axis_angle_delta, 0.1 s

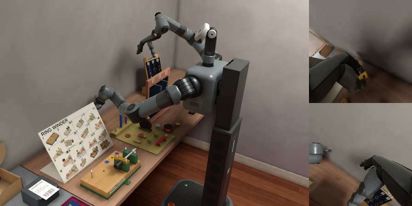R 502 -67 431, 0 0 -100, 100 0 0, 96, tips 17 -13 122, 29 106 123, 6 107 125, -18 107 121. L 680 293 42, 0 -1 -100, -45 -89 0, 17, tips 16 -27 123, 25 -61 125, 6 -62 124, -13 -41 58. Base. Camera -502 1527 1069, 44 -76 -47, -85 -52 4

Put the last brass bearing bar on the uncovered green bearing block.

right position: -0.1 0.0 0.0; rotation: -0.04 -1.00 0.03 0.1; thumb: 0.0 0.0 0.0
left position: -1.5 -1.1 2.4; rotation: 0.01 0.04 -1.00 7.2; gripper: 0.3; thumb: 0.4 -3.3 -1.4; index: -0.1 1.9 -0.8; middle: 0.0 1.4 -0.7; ring: 0.0 0.0 0.0
base: 0.0 0.0 0.0
